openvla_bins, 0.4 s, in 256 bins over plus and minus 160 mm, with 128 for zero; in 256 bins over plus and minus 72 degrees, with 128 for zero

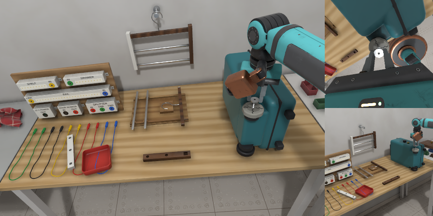R 305 -35 746, 12 74 66, 93 16 -34, 25. Camera 1570, -12 -74 -66

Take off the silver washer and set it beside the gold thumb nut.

137 113 143 128 128 128 0
